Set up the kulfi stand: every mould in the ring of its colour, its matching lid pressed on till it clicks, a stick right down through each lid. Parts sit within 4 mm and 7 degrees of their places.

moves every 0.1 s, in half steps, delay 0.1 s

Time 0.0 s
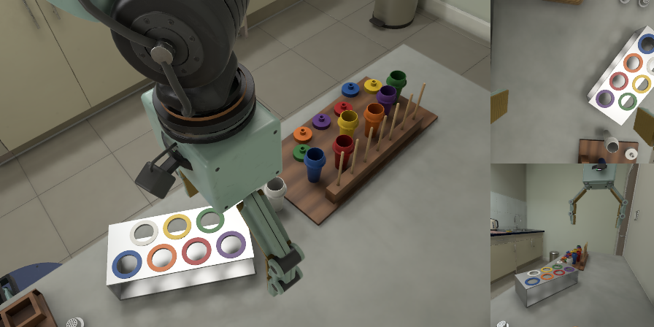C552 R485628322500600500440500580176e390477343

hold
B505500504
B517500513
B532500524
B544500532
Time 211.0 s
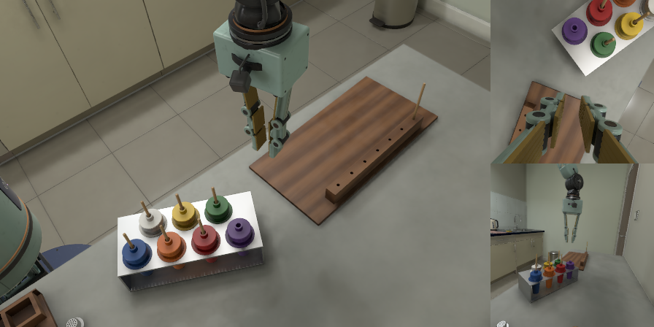C552 R502651386499600499418500557024e422484386

R598502553
R598502553
R598502553
R601502554
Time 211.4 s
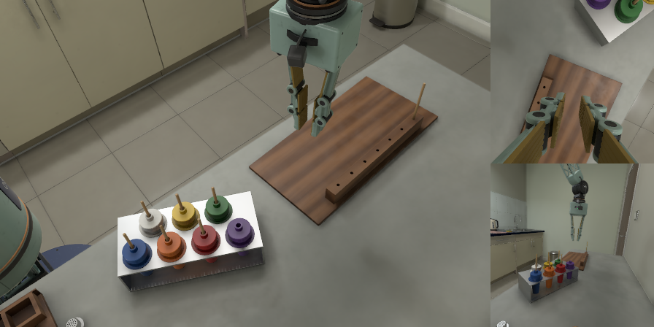C552 R523651398499600499418499557024e434495392

R601502554
R599504555
R598504553
R597504552
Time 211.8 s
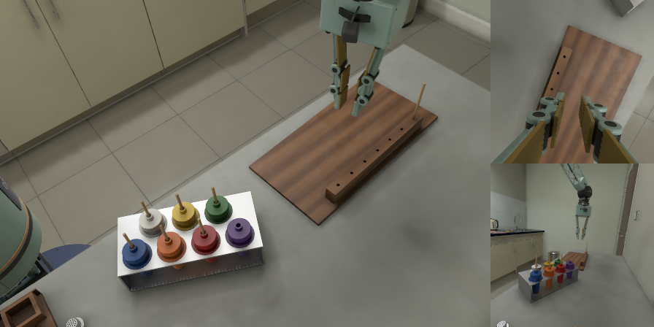C552 R544651409498600499418499557024e446509398

R600504553
R601506554
R600510553
R594516551
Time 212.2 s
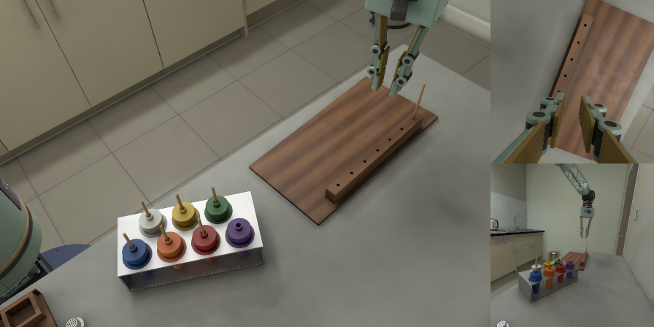C552 R564651420498600499418499557024e458529405

R585522547
R577524540
R559526529
R540530519
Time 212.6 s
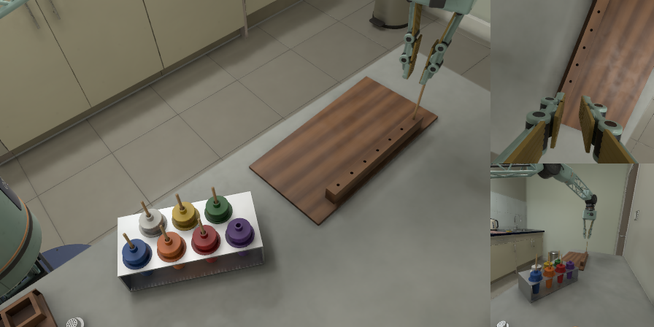C552 R581655430499600499418499557024e468554410

R521520509503500496500
hold
hold
hold
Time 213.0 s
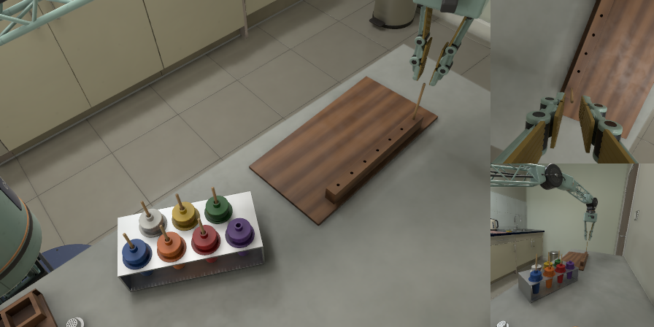C552 R585658432499600500418500557024e470559410

R501514502
R501530502
R501548502
R500554500
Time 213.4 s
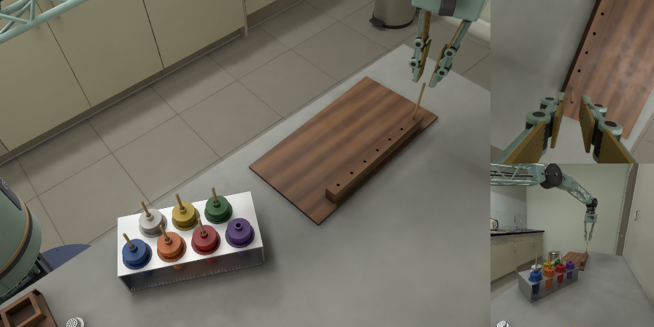C552 R585663432500600500418500557024e470561410

R500544500
R500530500
R500512500
hold
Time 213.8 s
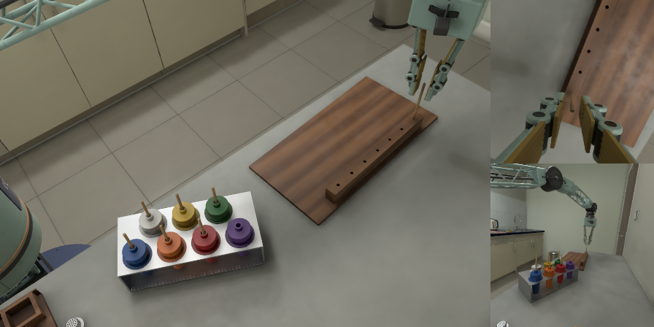C552 R585671432500600500418500557024e471563411

hold
R500500500500500500476
hold
hold
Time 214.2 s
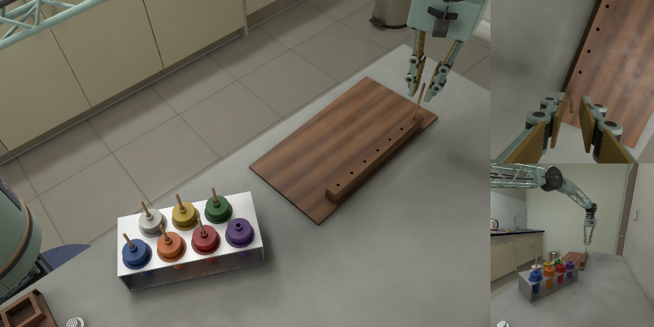C552 R585671432500600500418500557024e471563411

hold
hold
hold
hold
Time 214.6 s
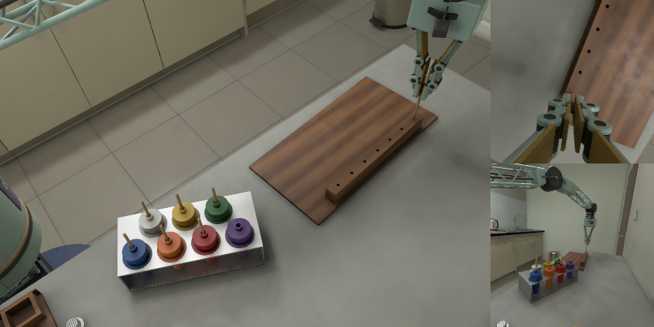C552 R585671432500600500418500557004e471563411

hold
R500478500
R500454500
R500424500
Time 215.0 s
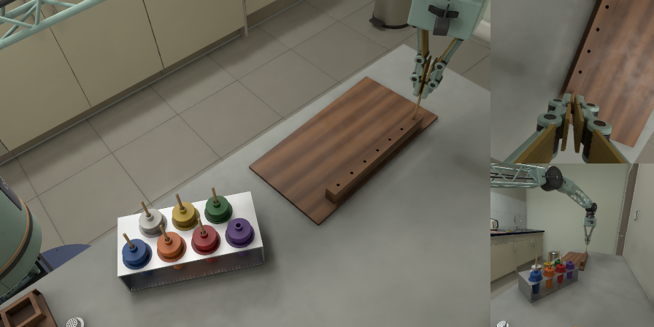C552 R585666432500600500418500557004e470561410

R495416496
R474424482
R454440466
R437458452
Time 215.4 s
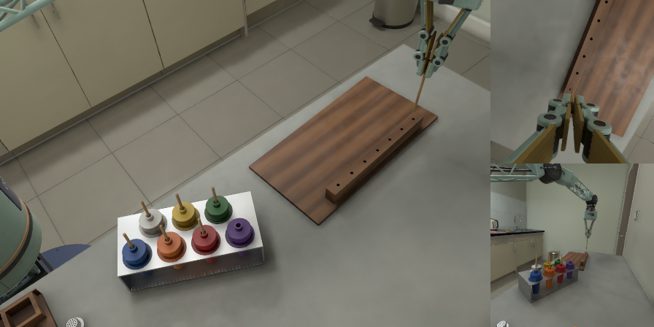C552 R580651428501600500418501557004e465545408

R426466445
R419470440
R414472440
R415478437
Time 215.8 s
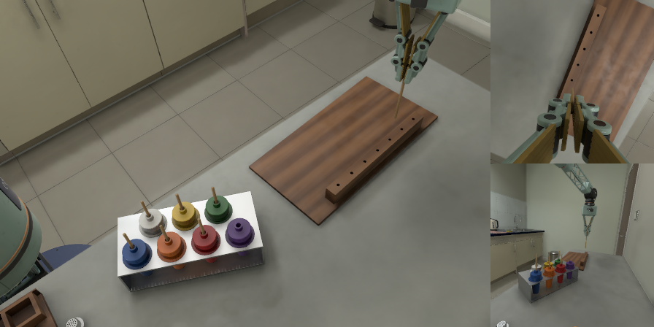C552 R564645416502600501418501557004e452519400

R414482435
R415484437
R412484436
R414486435
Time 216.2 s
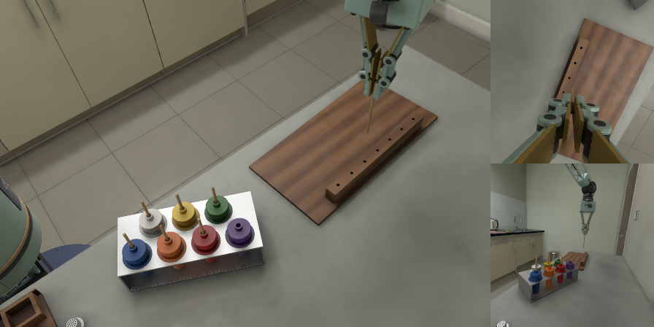C552 R545641402502600501418501557004e439501393

R414490435
R414492435
R414492435
R414490435
